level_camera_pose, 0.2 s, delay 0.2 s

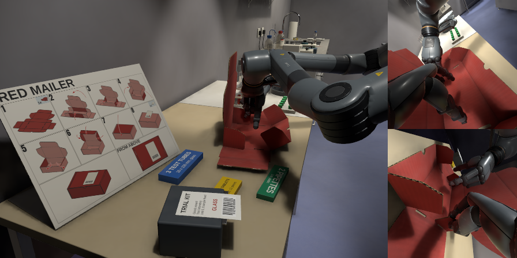R 196 355 1082, -47 87 12, -46 -14 -88, 0, tips 13 42 122, 24 52 125, 6 45 64, -14 43 56. L 202 330 936, -1 100 -5, -17 -5 -98, 58, tips 17 6 124, 28 -92 126, 6 -44 75, -13 -40 67. Base. Camera 404, 0 36 93, 100 1 0
R549589521453587512454486412000t500500500i500500500m500500500r500500500 L550583484499600495483495402058t500500500i500500500m500500500r500500500 B500500500

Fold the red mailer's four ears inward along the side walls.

R549592521454588512454488412000t508529486i497466480 L557570468497599487480487403061i501493499
